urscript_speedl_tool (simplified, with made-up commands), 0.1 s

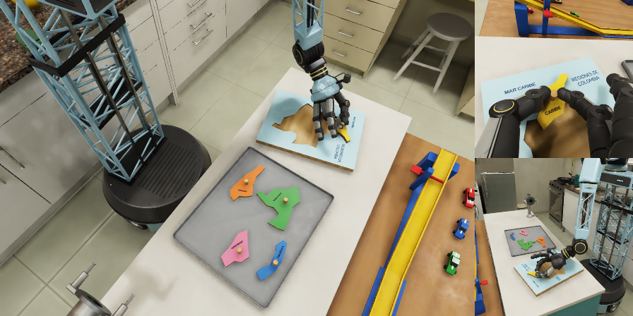R 377 841 687, 48 61 -63, -72 -14 -68, 8, tips 0 -17 175, 30 95 177, 0 15 177, -30 95 177. Camera 1698, 0 85 53, 100 0 0

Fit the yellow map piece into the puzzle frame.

speedl(in_tool([-0.008, -0.006, 0.008, 0.00, 0.00, 0.00]), a=5)
rq_move(255)
set_thumb([0.000, 0.000, 0.000])
set_index([0.000, 0.000, 0.000])
set_middle([0.000, 0.000, 0.000])
set_ring([0.000, 0.000, 0.000])
